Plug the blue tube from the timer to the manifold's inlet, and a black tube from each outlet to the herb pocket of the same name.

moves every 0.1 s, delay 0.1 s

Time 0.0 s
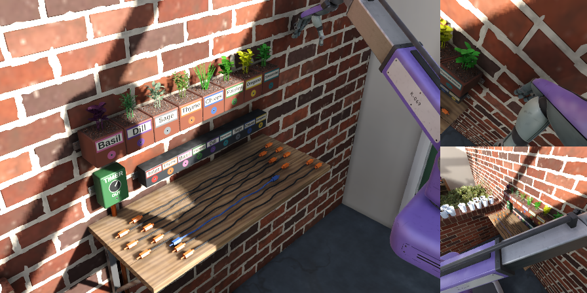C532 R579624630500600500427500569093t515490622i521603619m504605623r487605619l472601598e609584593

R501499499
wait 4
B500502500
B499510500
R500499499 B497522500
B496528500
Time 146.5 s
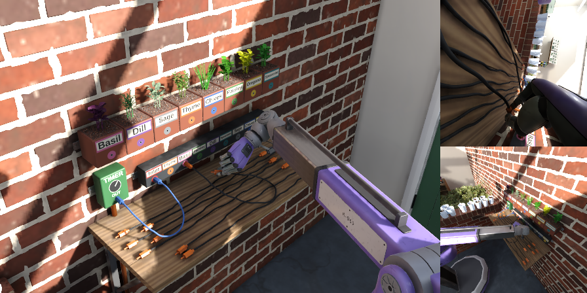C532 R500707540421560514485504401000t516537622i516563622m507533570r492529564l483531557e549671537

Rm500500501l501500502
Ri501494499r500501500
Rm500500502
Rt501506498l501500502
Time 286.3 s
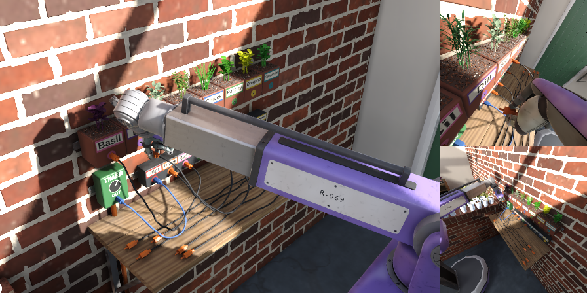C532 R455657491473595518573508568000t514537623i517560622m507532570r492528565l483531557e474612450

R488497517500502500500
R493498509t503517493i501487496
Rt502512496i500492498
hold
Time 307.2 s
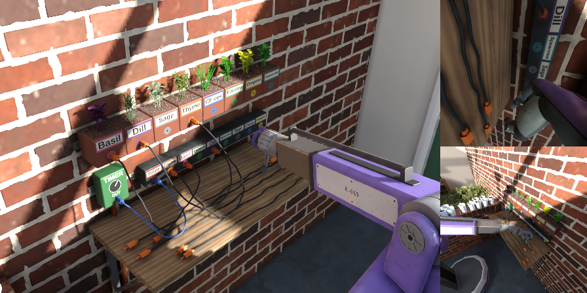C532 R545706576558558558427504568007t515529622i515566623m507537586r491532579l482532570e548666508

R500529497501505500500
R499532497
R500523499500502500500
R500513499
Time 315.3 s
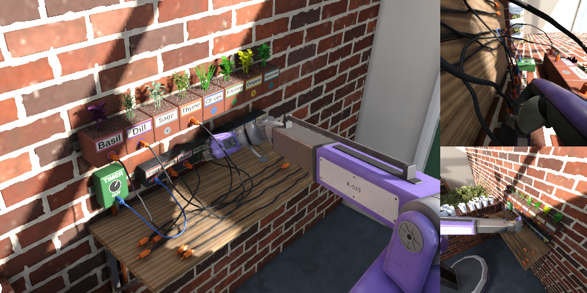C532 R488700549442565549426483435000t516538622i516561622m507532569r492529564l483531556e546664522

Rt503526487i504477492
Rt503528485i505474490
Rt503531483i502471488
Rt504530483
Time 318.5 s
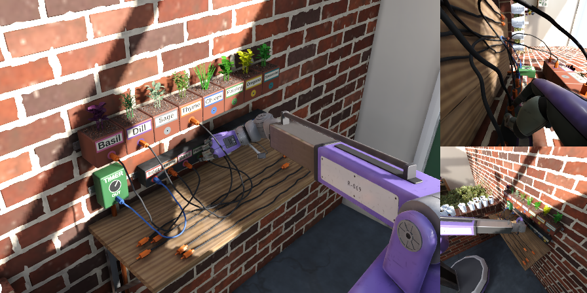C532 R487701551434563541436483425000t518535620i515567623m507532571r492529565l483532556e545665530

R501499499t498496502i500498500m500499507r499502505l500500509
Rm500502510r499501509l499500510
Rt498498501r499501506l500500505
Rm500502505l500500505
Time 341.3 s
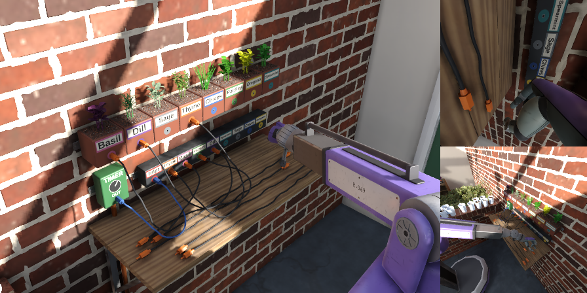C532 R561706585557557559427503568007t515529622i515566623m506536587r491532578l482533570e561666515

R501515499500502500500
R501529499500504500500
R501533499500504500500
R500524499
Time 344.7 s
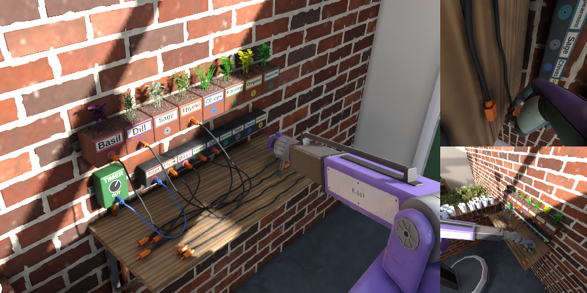C532 R561716584560557556430504571000t515537622i517562622m507532572r492529565l483531557e559675515

R481499479i502485496
R479497477t501515494l501500500
R480488478500499500500
R482475481500497500500
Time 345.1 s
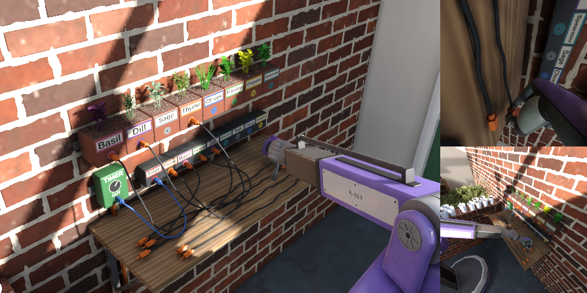C532 R556716579560557556430504571000t515537622i516561622m507533570r492529564l483531557e554675509

R484461483499491500500
R483452483498485500500
R485454486498482501500t502517493i502484495l500500501
R488461489498481501500t503520492i503481494
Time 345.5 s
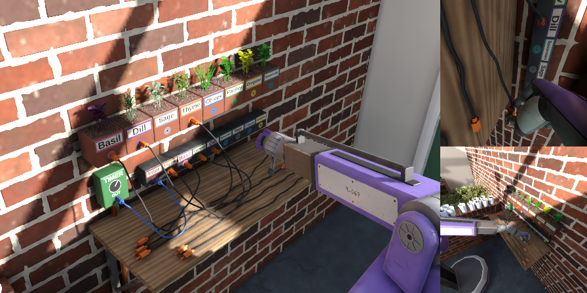C532 R547703571553558561423505563000t515537622i516561622m507533570r492528564l483531556e553663502

R491468492498481501500t503523489i504478492
R493472494499482500500t503526487i504475490
R493474495499481501500t504528485i502471488
R493477494498479501500t508530483i497470486
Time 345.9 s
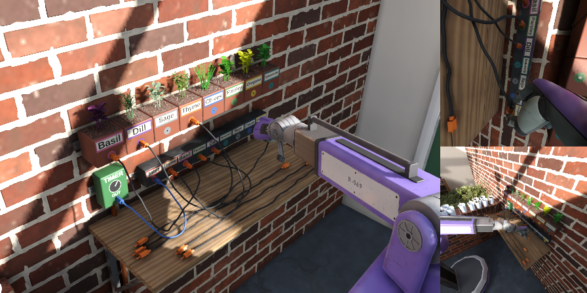C532 R542690568537560571410505543000t513539621i525559622m507533570r492528564l483531557e558651499

R493479494497476501500t513530483i501470486
R491483493497473501500t513530484m500500499
R490490492497471501500
R489499491497470502500
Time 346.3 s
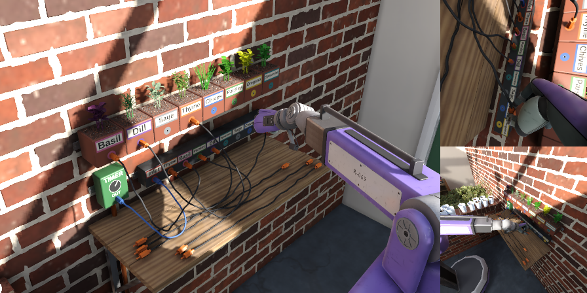C532 R539683566518562576402506518000t513539621i516561622m507533570r492528564l483531557e566644502

R489510490497470502500
R488519491497469501500
R484526492497469501500
R481530496496470501500t503530483i506469487
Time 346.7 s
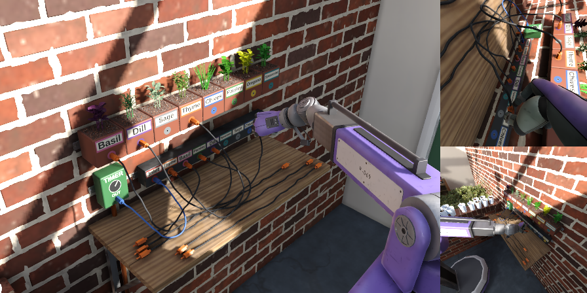C532 R532685561483565574404504474000t519538622i516560622m507533570r492528564l483531557e572645510

R474532504496472501500
R469531512496475501500
R470523516497482500500
R475513518498490500500t502531483
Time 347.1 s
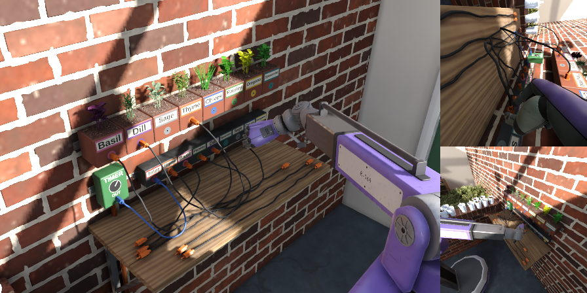C532 R522696562457567560420501441000t519538622i516560622m507533570r492528564l483531557e570655526

R482505516499496500500t501528485i505473489l501500500
R486502513t499520491i503481494
R492500507t498514494i502486496
Rt499514494
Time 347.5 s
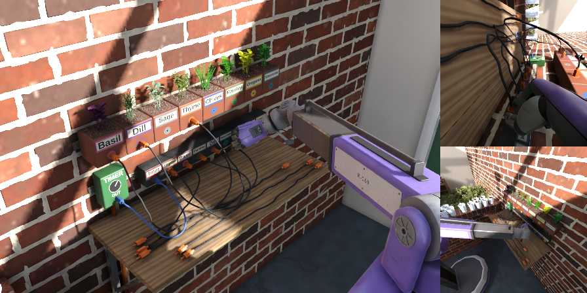C532 R513700568451568555426500433000t518538622i516561622m507533570r492528564l483531556e563659537

Ri502486496
hold
hold
hold
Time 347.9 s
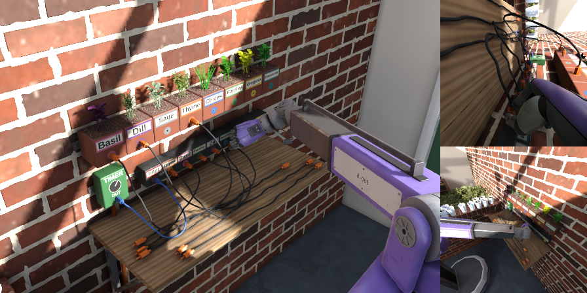C532 R512700569451568555425500433000t516538622i516561622m507533570r492528564l483531556e562659538

hold
R500498500501499500500
R499498500
R498498501
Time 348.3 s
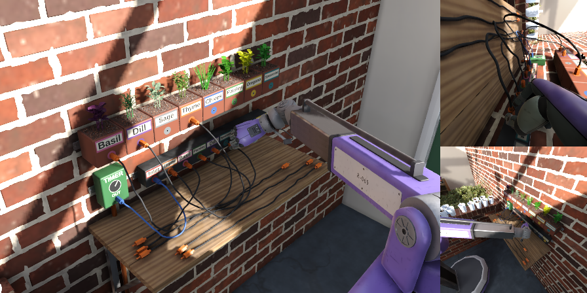C532 R512700569451568555426501433000t516538622i516561622m507533570r492528564l483531556e562659538

R497499503
R496499504
R496499504
R497499504
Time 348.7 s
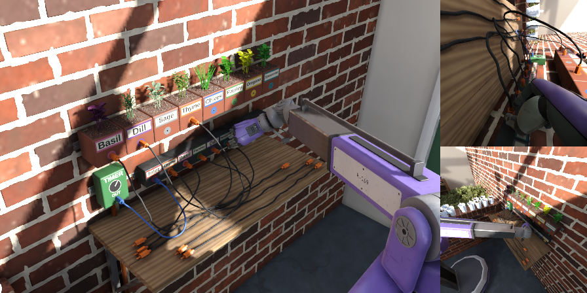C532 R511700570451568555426501433000t516538622i516561622m507533570r492528564l483531556e561659539

R498499504
R498499503t501516493i503484495
Rt501519492i503480494
Rt501522490i504477492
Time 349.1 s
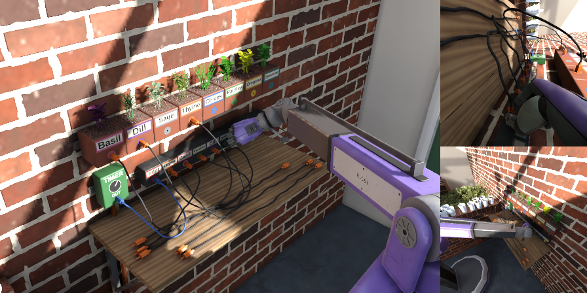C532 R510700571451568555426501433000t516538622i516561622m507533570r492528564l483531556e560659541

Rt501525487i504474490
Rt502528485i505471488
Rt503531483i505469486
hold
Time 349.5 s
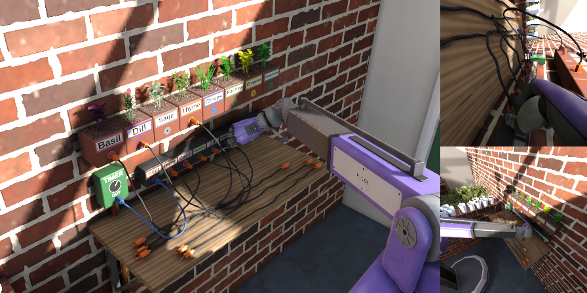C532 R510700571451568555426501433000t516538622i518560622m507533570r492528564l483531556e560659541

hold
R498501503500498501500t503529484i505470487
R498502504500495501500
R497502506500493500500
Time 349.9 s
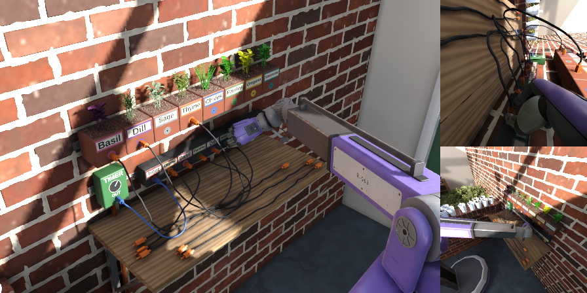C532 R510700571449567554427500431000t516538622i516560622m507533570r492528564l483531556e560659541

R497502506500492500500t503528485i506471488
R497501506500492500500
R496501506500494500500
R496500505501496500500
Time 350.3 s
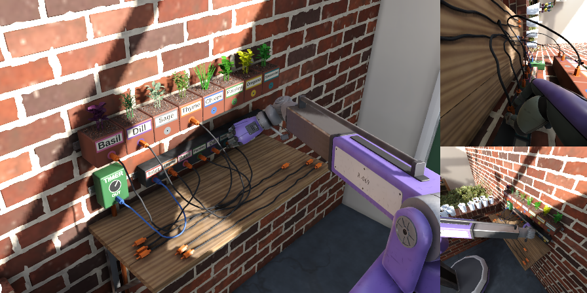C532 R510701572444568548435500424000t517539621i516561622m507533570r492528564l483531556e560660547

Rt500527486
hold
R496501504
hold
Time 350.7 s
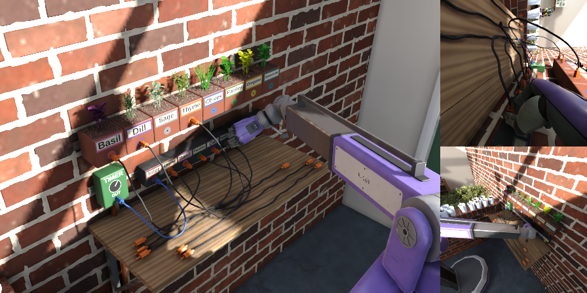C532 R510701573443567547437501423000t518539621i516561622m507533570r492528564l483531556e560660548

hold
R497500501t499525487i505472489
R498499499t499523488i505474490
R499499499t498523489
Rt498517492i503481494
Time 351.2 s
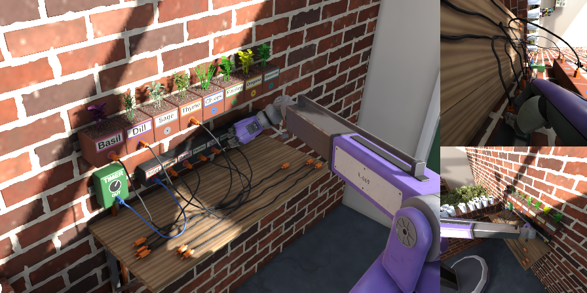C532 R510701572443567547436501423000t517539621i516561622m507533570r492528564l483531556e560660548

Rt500506498i501494499r500500499
Rt501500500i500501500r500500499
Rr499500500
Rt500499500i500501500r499500500
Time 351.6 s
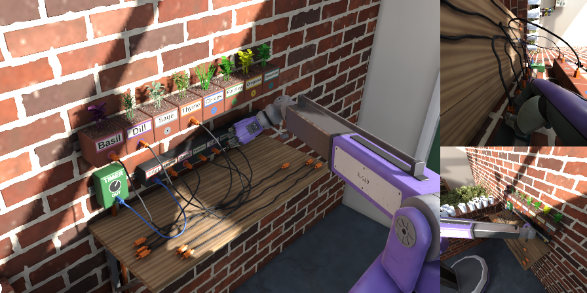C532 R510701572443567548436501423000t517537622i516562622m507533570r492528564l483531556e560660548

Rr499500500
Rt499498499i499503500r500500499
Rt499496499i499504500
hold
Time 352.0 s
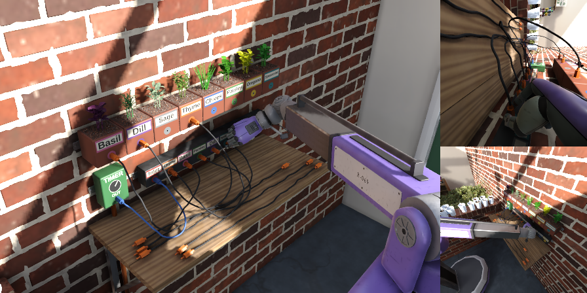C532 R509701572443567548436501423000t517536622i516563622m507533570r492528564l483531556e560660548

Rt500496500i500501500m500500503r500500503l500500502
Rt499497501m500500507r500499505l500500508
Ri500499500m500502512r499502509l500500507
Rt499498501m500501506r499501506l500501510
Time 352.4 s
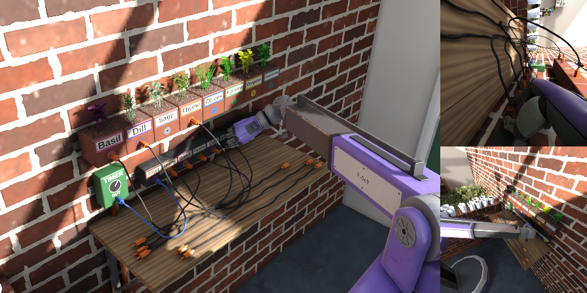C532 R509701572443567548436501423003t517531622i515566623m507533574r492528568l483530560e560660548

Rt499499500m500501503r500501504
R501499499499500500500m500501503r500501503l500501505
R502498497497503498500m499502507r500501503l500501504
R505498495496506496500
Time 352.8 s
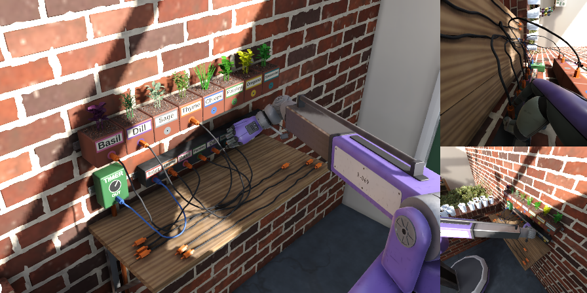C532 R509701572443568547436500423005t516529622i515565623m507534581r492530575l482531567e560660548

R506497493495509494500r500501502
R507498493494509494500m500501502l500501502
R506498493494509494500
R506498494495508494500
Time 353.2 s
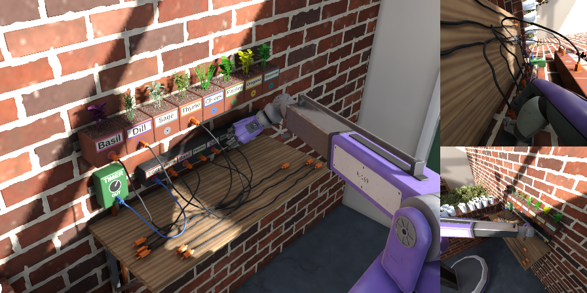C532 R512701570454575548428500430006t515529622i515565623m506536586r492531578l482532570e559657544

R504498496497506496500
hold
R501499499
Rt499501500i500498500
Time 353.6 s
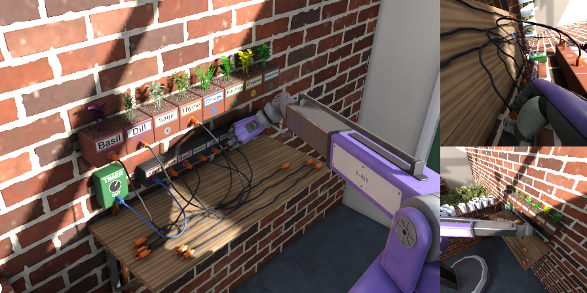C532 R513700569461579548424501436006t515529622i515565623m506536587r492531578l482532570e559655542

Rt500505500i501495499
hold
hold
Rt500504500i500502500
Ri499503501
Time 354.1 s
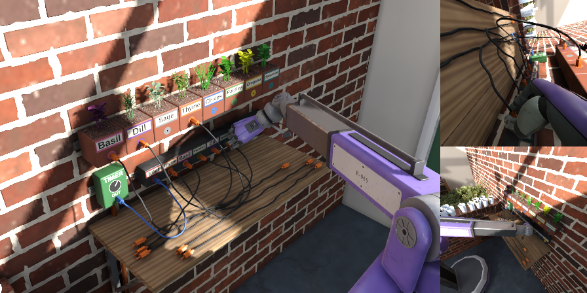C532 R513700569460579548424501435000t516534622i516561622m506536587r492531578l482532570e559655541

Rt499504500i499504501
Rt499504500
Rt499504500i500498500
Rt500504500i501496499
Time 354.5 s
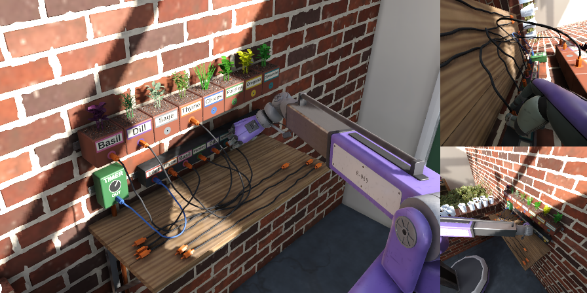C532 R513700569460579548424501435000t515538622i515565623m506536587r492531578l482532570e559655541

Rt500504500i500495499
Rt500504500i500497500
Rt500504500i499503501
Ri500502500
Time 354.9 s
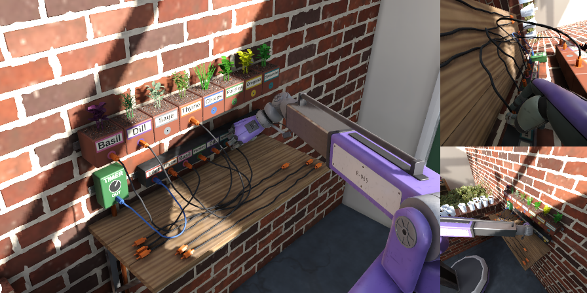C532 R513700569460579547424501435000t515540623i516561622m506537587r492531578l482532570e559655541

Ri500499500
Rt500504499i500498500
Ri500501501
Ri500499500
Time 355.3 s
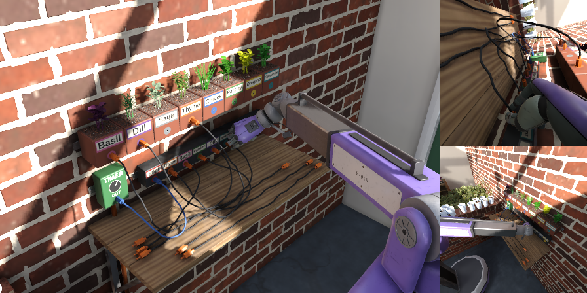C532 R513700569460579548424501435000t515540623i516561622m506537587r492531578l482532570e559655541

Ri501496500
hold
Ri501495499
R500498500t501510496i501493498m500499498r500500499l501500500
R499498501t501516493i501488496m500498496r500499496l501499496
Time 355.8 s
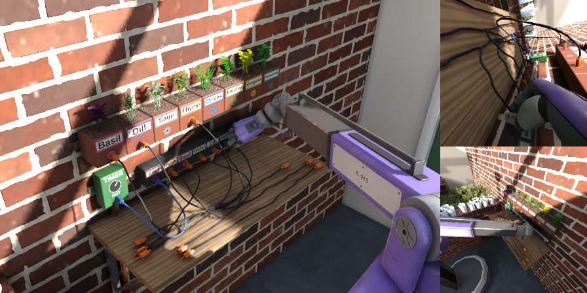C532 R513700569460579547424501435000t515540623i517559622m506537587r492531578l482532570e559655541

R497498504t501514494i501490497l502499496
R496498505m501498496r500499496
R495499507t501515494i502488497m501498496r500499496l501499496
R494500508t500517493i502485496m501498496r500499496l501499496
